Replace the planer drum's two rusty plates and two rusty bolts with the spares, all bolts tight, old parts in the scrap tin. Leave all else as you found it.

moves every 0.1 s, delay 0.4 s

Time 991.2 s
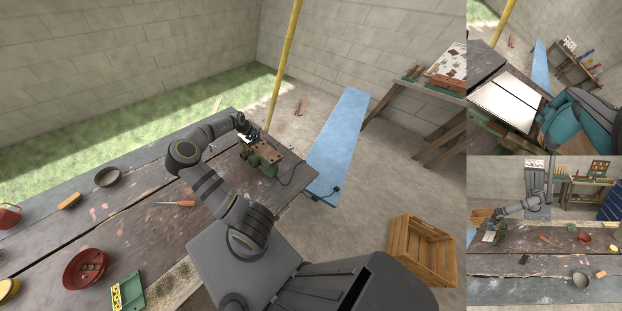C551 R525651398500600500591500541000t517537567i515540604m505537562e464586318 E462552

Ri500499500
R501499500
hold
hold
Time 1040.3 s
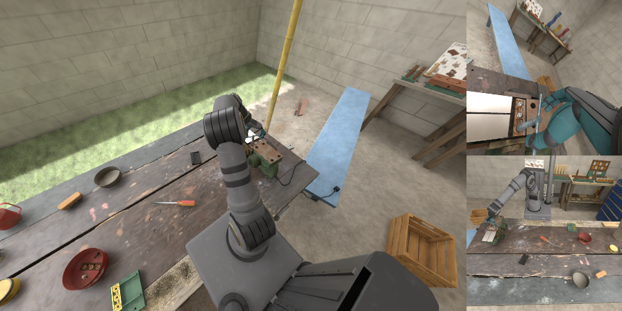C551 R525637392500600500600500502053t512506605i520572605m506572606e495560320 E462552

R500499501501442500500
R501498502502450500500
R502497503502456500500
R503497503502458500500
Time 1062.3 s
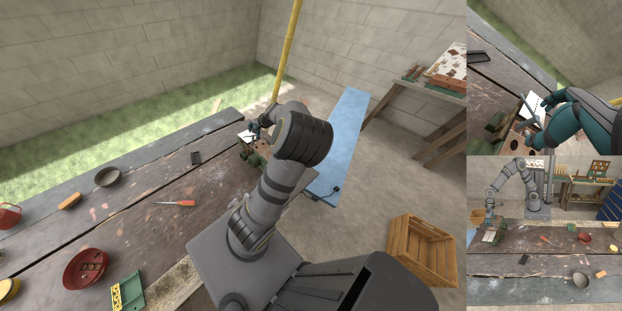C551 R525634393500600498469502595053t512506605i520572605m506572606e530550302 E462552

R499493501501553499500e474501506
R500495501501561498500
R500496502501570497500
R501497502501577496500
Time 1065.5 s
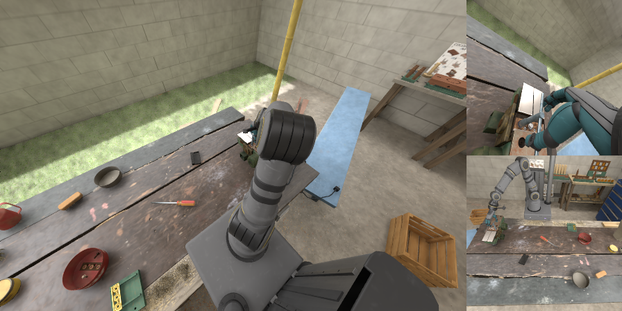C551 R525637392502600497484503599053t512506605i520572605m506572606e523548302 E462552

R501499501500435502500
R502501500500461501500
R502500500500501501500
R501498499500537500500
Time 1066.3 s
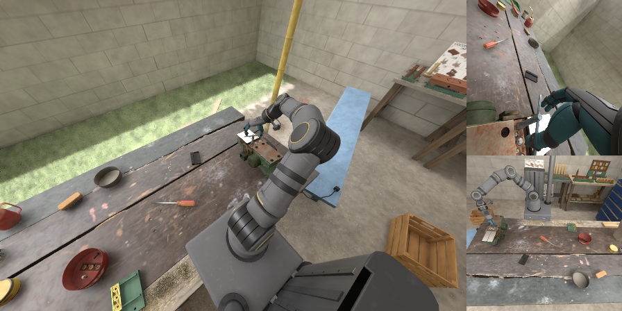C551 R524636394500600500405500531053t512506605i520572605m506572606e546566315 E462552

R502492497501561500500
R501492499501555500500
R499491499501550500500
R498491500502547500500
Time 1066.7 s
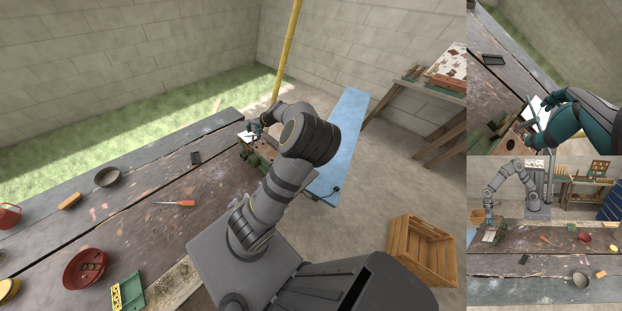C551 R525634394501600498451502587053t512506605i520572605m506572606e536553305 E462552

R499491500502546499500e471497498
R499493501501552499500e474500505
R500495501501559498500
R500496501501568498500
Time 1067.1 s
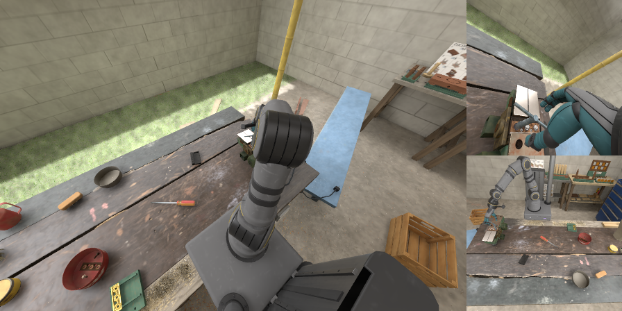C551 R525633392500600498507502600053t512506605i520572605m506572606e521547299 E462552

R501497501501576497500
R500497501500582496500
R498498501499585496500
R496499500499586497500
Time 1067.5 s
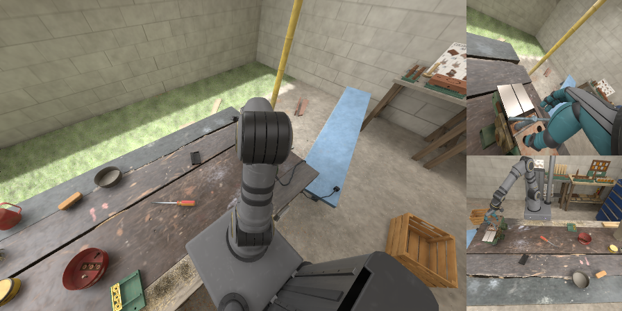C551 R525631392497600498557503582053t512506605i520572605m506572606e513547300 E462552

R495500500499586498500
R495503500499574499500
R496507500498551499500
R497512499
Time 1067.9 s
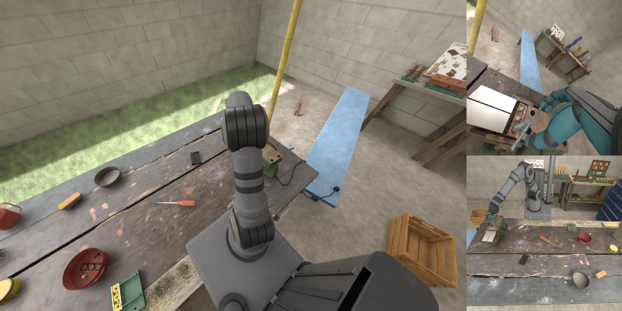C551 R525631392498600500599502513053t512506605i520572605m506572606e506552311 E462552

R498516499
R499516499
hold
hold
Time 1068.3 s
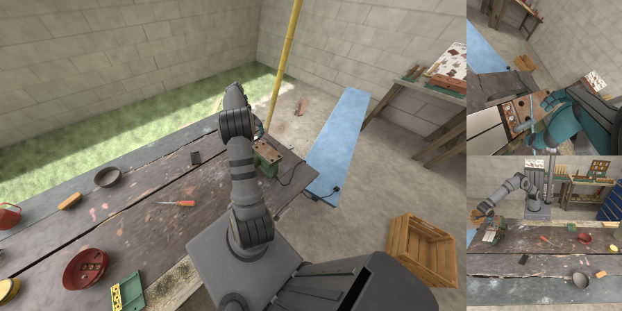C551 R524631392500600501582501443053t512506605i520572605m506572606e502565327 E462552

hold
R500501500
hold
hold
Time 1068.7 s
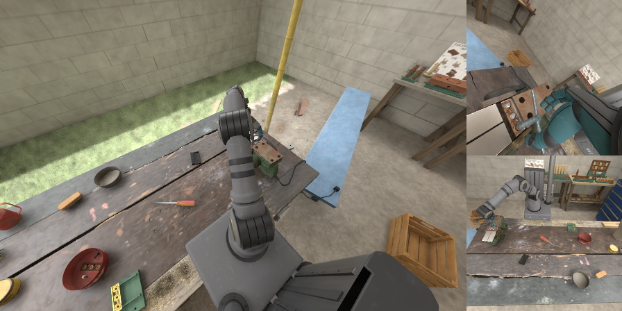C551 R524636392500600500579500439053t512506605i520572605m506572606e502569330 E462552

R501500500500475500500
R502499500500450500500
R502499500500429500500
R502499499500419500500e513454445
R501499499500415500500
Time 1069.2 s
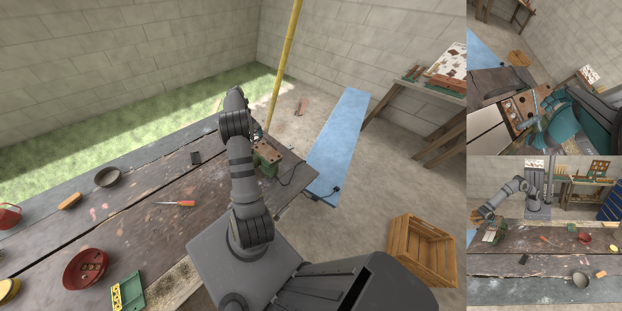C551 R524636392500600500579500439053t512506605i520572605m506572606e501569331 E462552

R501499500500415500500
R500499500500418500500
R499500500500423500500
R499500500500431500500
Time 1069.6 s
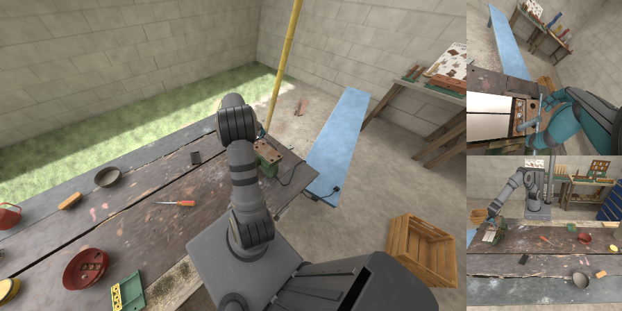C551 R525636392500600500600500503053t512506605i520572605m506572606e502558320 E462552

R500499501501442500500
R502498502502450500500
R503498503502455500500
R503498503502456500500e539503497
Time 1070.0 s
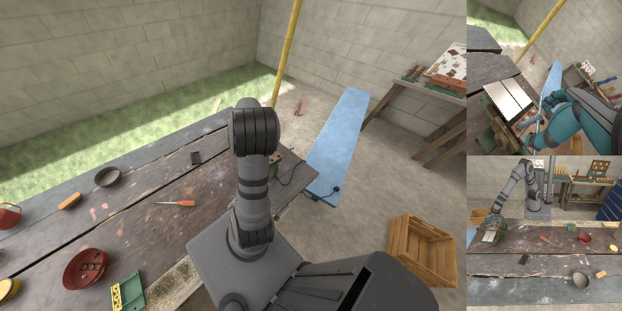C551 R525637392499600498564502577053t512506605i520572605m506572606e509549305 E462552

R502498504502453500500
R501497504502449501500
R500495505502443502500
R499494505501433503500
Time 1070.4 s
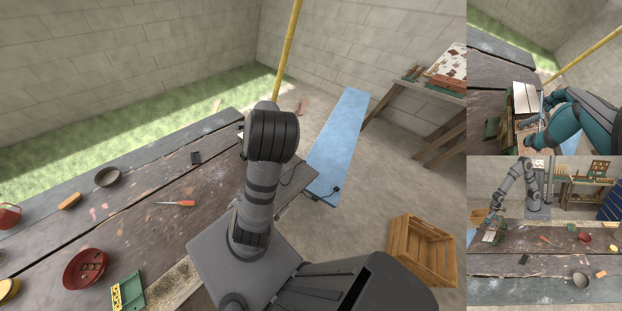C551 R525637392500600498515502599053t512506605i520572605m506572606e516548301 E462552

R499495505501425503500
R499496504501418503500
R501498503501425503500
R501499501500447502500
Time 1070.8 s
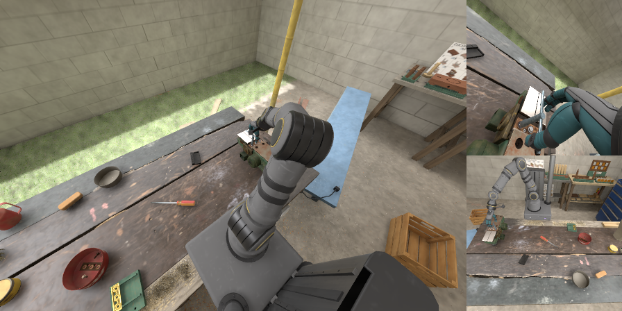C551 R525637393502600498463503593053t512506605i520572605m506572606e530550302 E462552

R502500500500480501500
R501499499500520500500
R501496499500552500500
R501493498500572500500
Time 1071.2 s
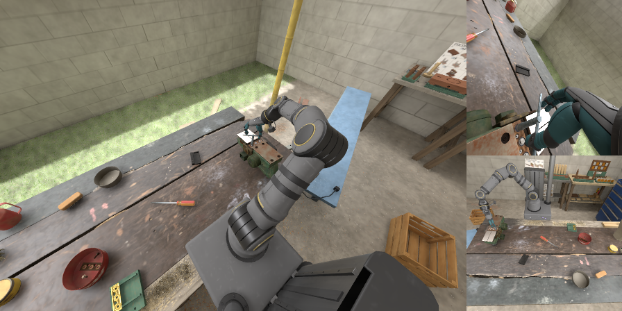C551 R524636394501600500407501538053t512506605i520572605m506572606e547563311 E462552

R502492497500578500500
R503493497500573500500
R503493498501566500500
R502492498501559500500
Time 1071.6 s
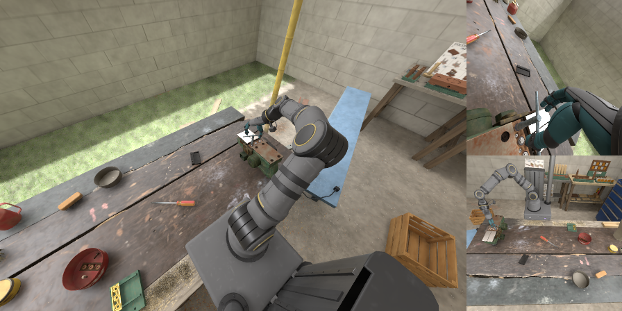C551 R524635394501600500415501552053t512506605i520572605m506572606e547564311 E462552

R500491499502553500500
R499490500502549500500
R498490500502547500500
R499492501501549499500e473499502
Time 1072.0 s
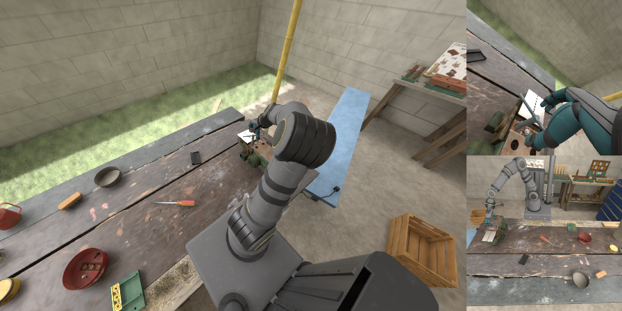C551 R525634393501600498474502597053t512506605i520572605m506572606e531550301 E462552

R499494501501556498500e475502510
R500496501501564498500
R500496501501573497500
R500497501501580497500
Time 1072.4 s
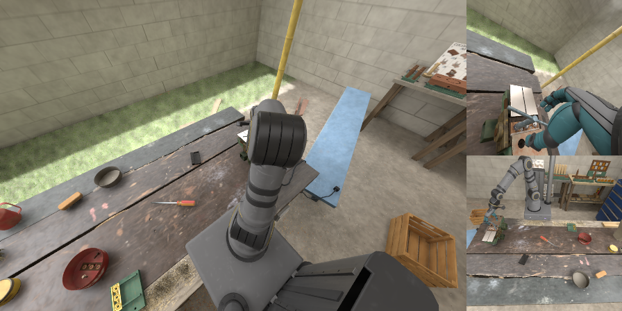C551 R525632392499600498525502597053t512506605i520572605m506572606e518547299 E462552

R499498501500584496500
R497499500499586497500
R496500500499586498500
R495501500498582498500
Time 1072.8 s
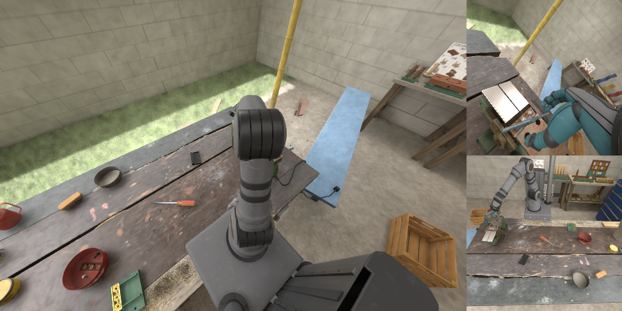C551 R525631392497600499579503561053t512506605i520572605m506572606e511548303 E462552

R496505500498561499500
R496510499
R497515499
R499517499499502500500
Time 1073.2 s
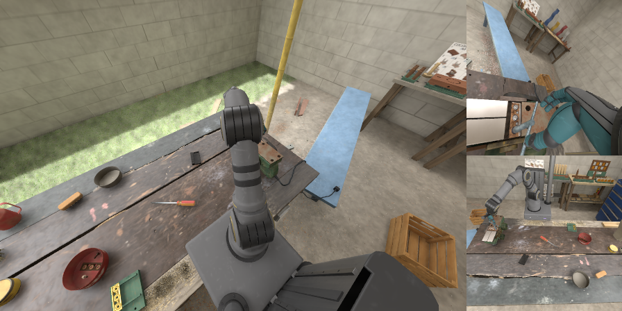C551 R525630392499600502597501477053t512506605i520572605m506572606e505557319 E462552

R501513500499477500500
R502508500500452500500e502471471
R502503499500431500500e506458454
R501500499500420500500
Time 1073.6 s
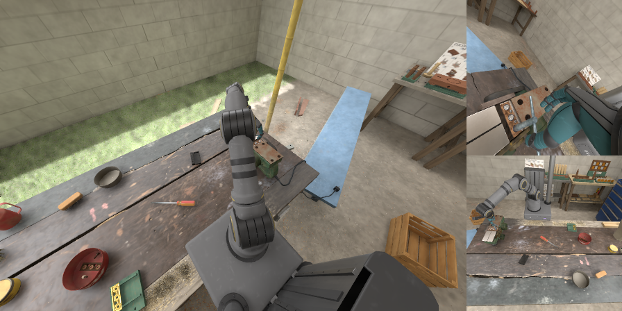C551 R524633392500600500580500440053t512506605i520572605m506572606e503567330 E462552

R501500499500415500500
R500499500500414500500
R500500500500419499500
R500499500500425500500
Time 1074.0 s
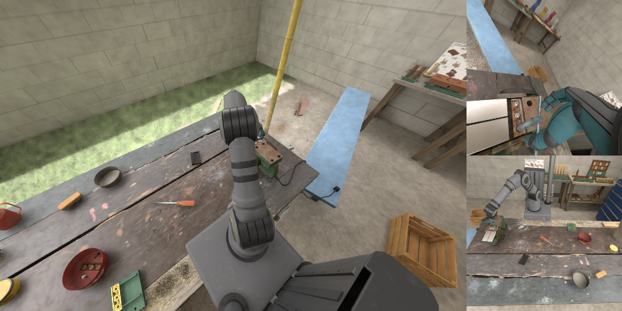C551 R525636392500600500598500481053t512506605i520572605m506572606e503561324 E462552

R500499500500433500500
R500499501501442500500
R502498502502450500500
R503498503502455500500
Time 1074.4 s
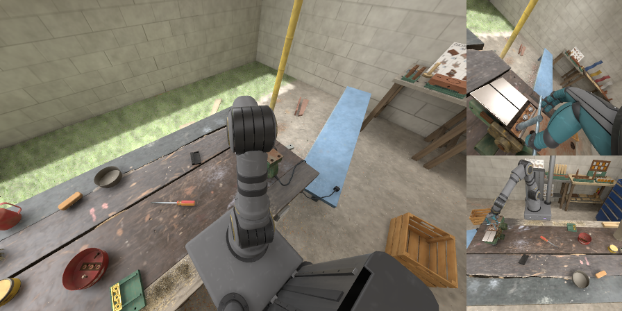C551 R525636393499600499578501563053t512506605i520572605m506572606e508550308 E462552

R503498503502456500500
R502499504501453500500
R501498504501449501500e553512503
R500497505501444502500
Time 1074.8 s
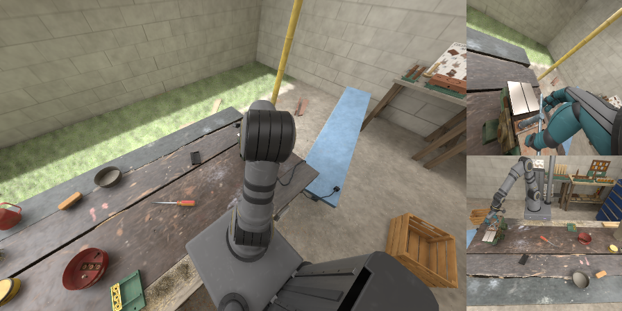C551 R525637392500600498527502596053t512506605i520572605m506572606e514548301 E462552

R499495505502434503500
R499494505502425503500
R499495504502419503500
R500497503501423503500
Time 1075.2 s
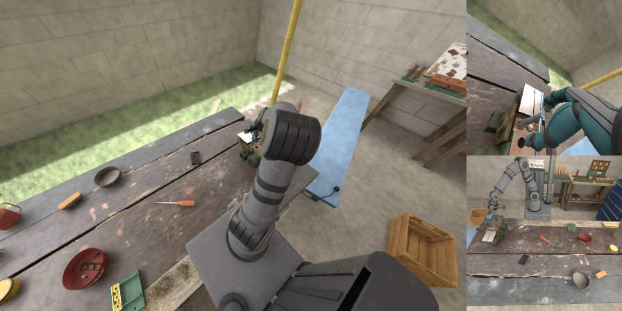C551 R525637392502600497479503598053t512506605i520572605m506572606e525549302 E462552

R501500501500445502500
R501501500500468501500
hold
hold
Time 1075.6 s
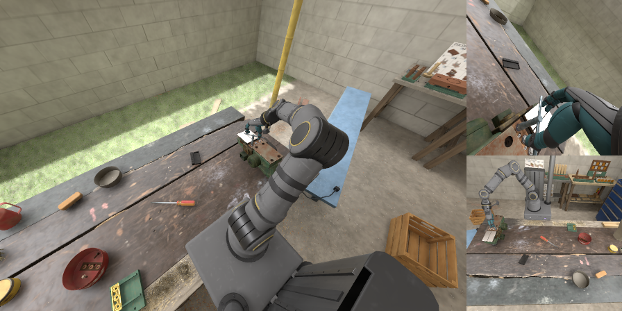C551 R524636394501600500418501557053t512506605i520572605m506572606e543558307 E462552

hold
hold
R500498500500525500500
R501497500500550500500
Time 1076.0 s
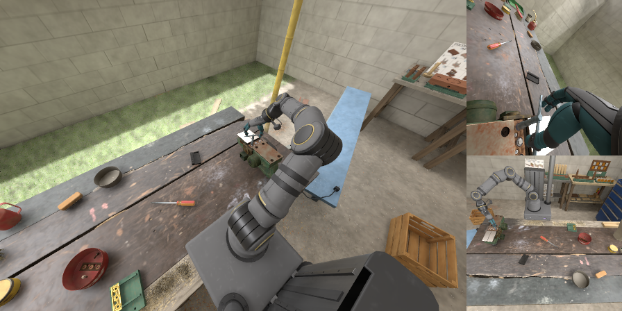C551 R524636394500600500403500522053t512506605i520572605m506572606e549568316 E462552

R501494499500571500500
R502492498500579500500
R502492497500576500500
R503492497500569500500
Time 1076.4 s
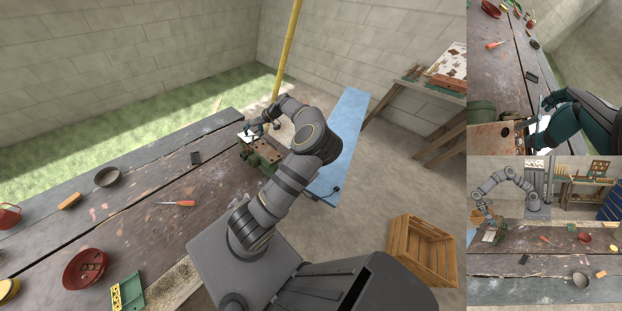C551 R524636394500600500405500531053t512506605i520572605m506572606e549567315 E462552

R502492498501561500500
R501491499502555500500
R499491500502550500500
R498491500502547500500
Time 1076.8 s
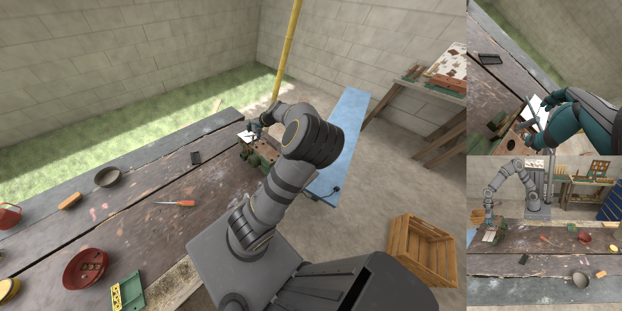C551 R525634393501600498454502589053t512506605i520572605m506572606e537553304 E462552

R498492500501547499500
R499493501501554499500e475501507
R500495501501562498500
R500496502501571497500
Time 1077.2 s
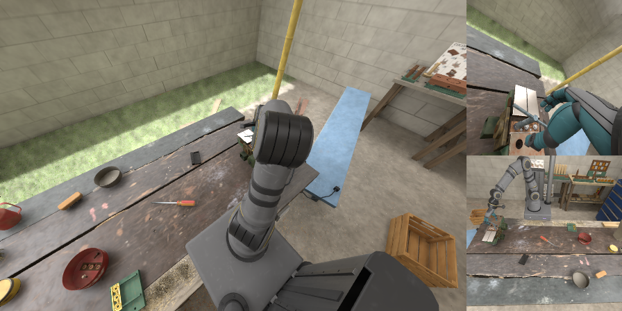C551 R525632392499600498511502599053t512506605i520572605m506572606e520547299 E462552

R500497501501578496500
R499497501500582496500
R498498500500585497500
R496499500499586497500
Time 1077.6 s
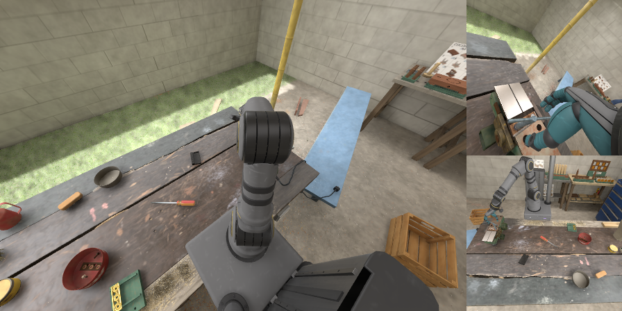C551 R525631392497600498562503579053t512506605i520572605m506572606e513547300 E462552

R496500500499585498500
R495504500498568499500
R496509500498543499500
R497514499
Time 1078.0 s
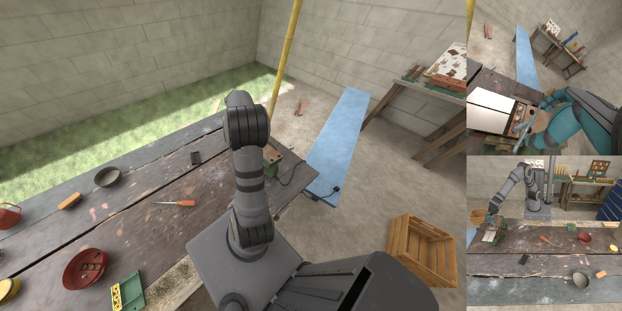C551 R525630392498600501600502506053t512506605i520572605m506572606e506553313 E462552

R498517499
R500515499499485500500
R501510500500459500500e501475476
R502504499500435500500e505460458
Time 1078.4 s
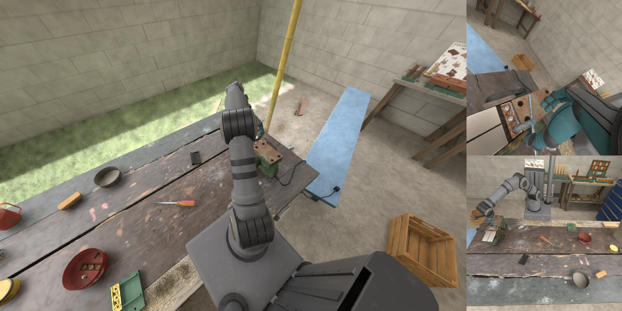C551 R524631392500600501581500442053t512506605i520572605m506572606e503566328 E462552

R502500499500422500500
R501499499499416500500
R501499500499414500500
R500500500500417500500
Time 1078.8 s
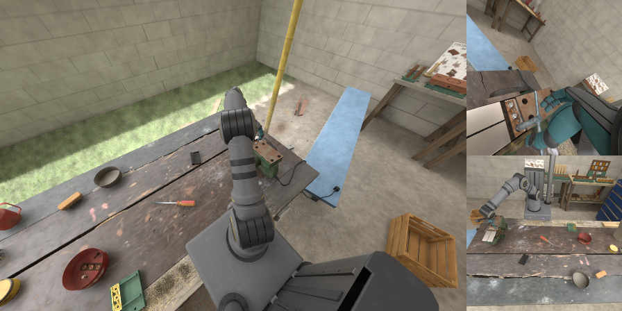C551 R524636392500600500590500457053t512506605i520572605m506572606e503566328 E462552

R500500500500422500500
R499500500500428500500
R500499501501438500500
R501498502502447500500
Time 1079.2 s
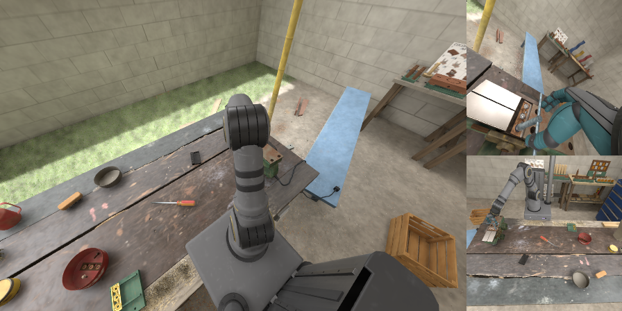C551 R525636393500600499592501540053t512506605i520572605m506572606e506553313 E462552

R503497503502453500500e530499493
R503498503502455500500
R503498504501453500500
R501497504502449501500
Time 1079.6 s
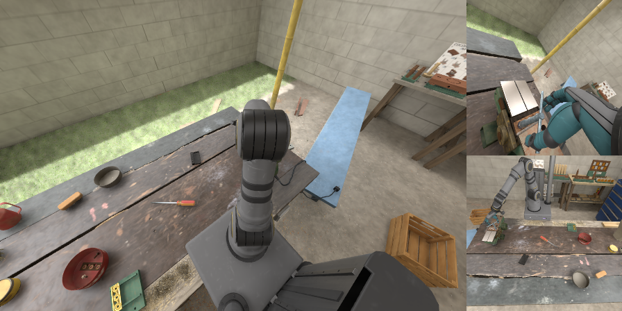C551 R525636392499600498541503591053t512506605i520572605m506572606e513548302 E462552

R500496505502444502500
R499495505502435502500
R499495505502426503500
R499496504501419503500
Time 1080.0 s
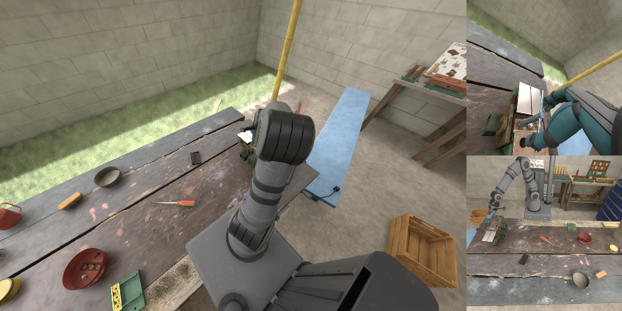C551 R525637392501600497495503600053t512506605i520572605m506572606e522548301 E462552

R500497503501421502500
R501499501500442502500
R502500500500471501500e514525518
R501499499500512501500
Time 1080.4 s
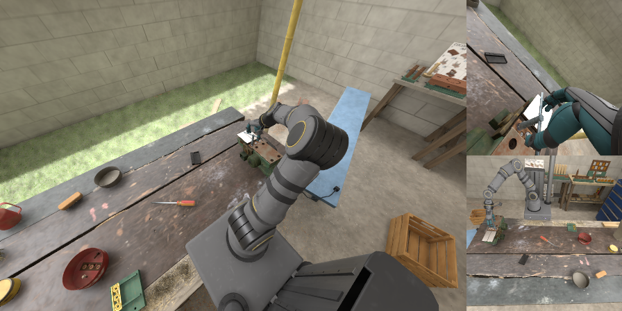C551 R524636394502600499433502575053t512506605i520572605m506572606e540555304 E462552

R501497499500546500500
R501494498500569500500
R502492498500578500500
R502492498500575500500
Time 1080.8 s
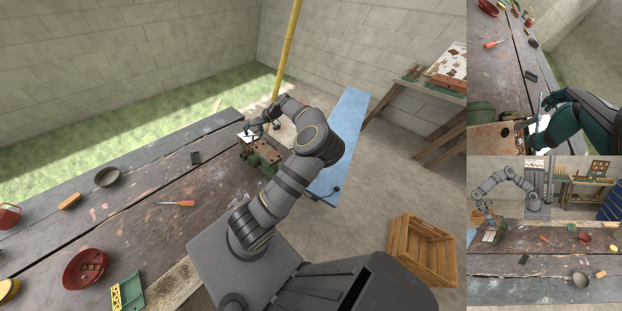C551 R524636394500600500404500526053t512506605i520572605m506572606e550568314 E462552

R502493498501569500500
R502492498501562500500
R501491499502556500500
R499490499502551500500
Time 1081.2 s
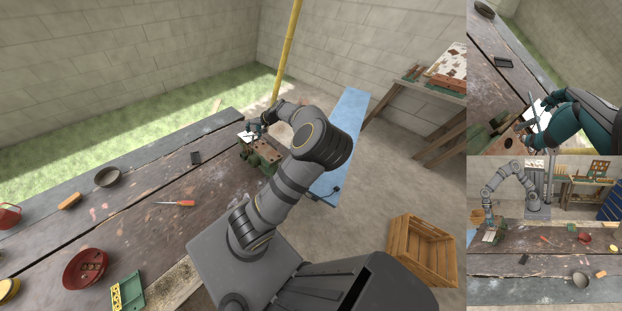C551 R525634394501600499439501580053t512506605i520572605m506572606e543557305 E462552

R499490500502548500500
R499491500501550499500e472498502
R500493501501557499500e476501510
R500495501501565498500
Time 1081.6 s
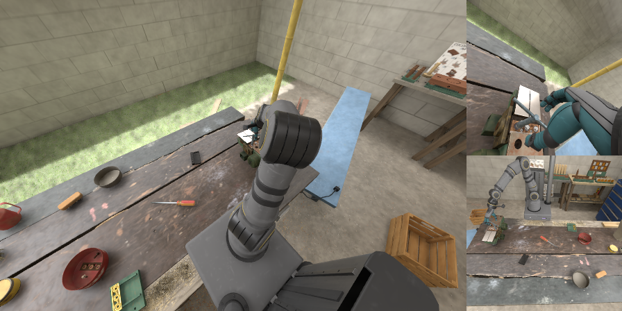C551 R526633393500600498500502600053t512506605i520572605m506572606e524548299 E462552

R500496502501573497500
R500497501501580496500
R499498501500584496500
R497499500499586497500
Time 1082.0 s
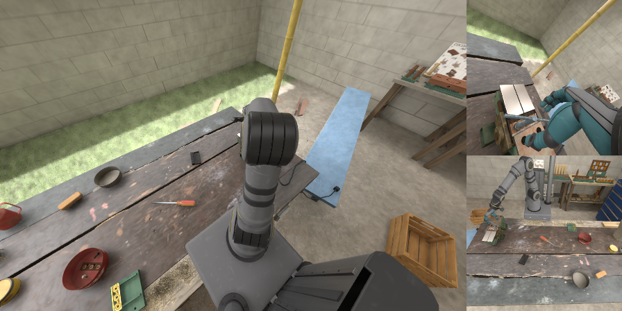C551 R525631392497600498551503586053t512506605i520572605m506572606e515547299 E462552

R495500500499586498500
R495501500498582498500
R495505500498561499500
R496510499498536499500
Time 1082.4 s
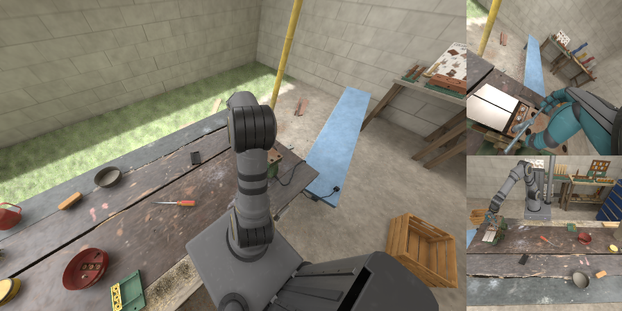C551 R525630392498600500598502522053t512506605i520572605m506572606e509551310 E462552

R497515499
R499517499
R500513500
R500508500
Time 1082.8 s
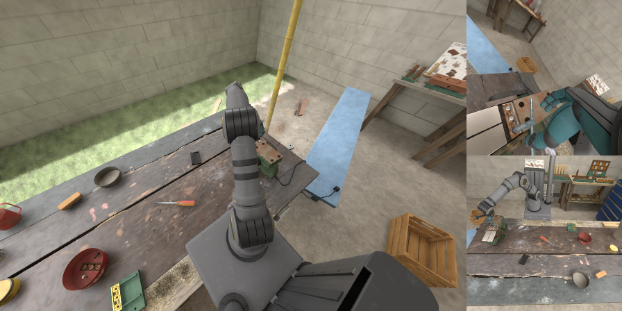C551 R524631392500600501584501446053t512506605i520572605m506572606e505564327 E462552

hold
R500501500
hold
hold
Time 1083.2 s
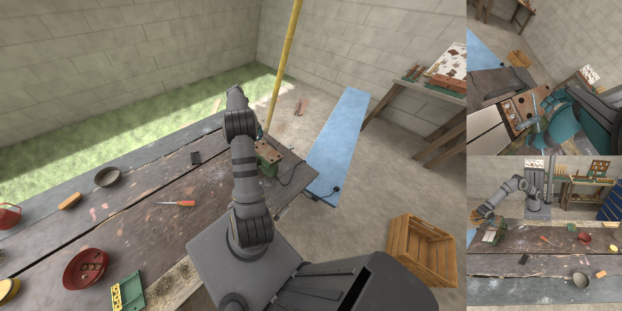C551 R524635392500600500579500439053t512506605i520572605m506572606e504568330 E462552

R501500500500475500500
R502500500500451500500e502468468
R502499499500429500500
R501499499500419500500
R501499499500415500500
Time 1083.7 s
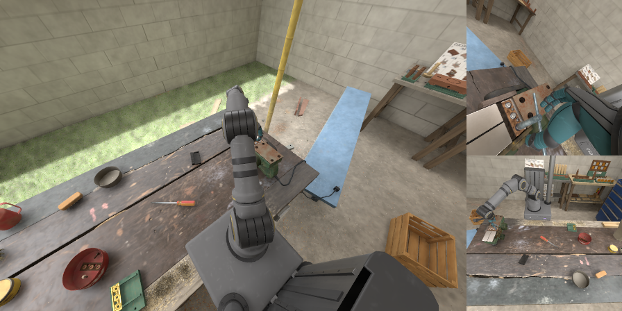C551 R524636392500600500579500439053t512506605i520572605m506572606e504568331 E462552

R500499500500415500500
R500499500500418500500
R500500500500422500500
R500499500500430500500
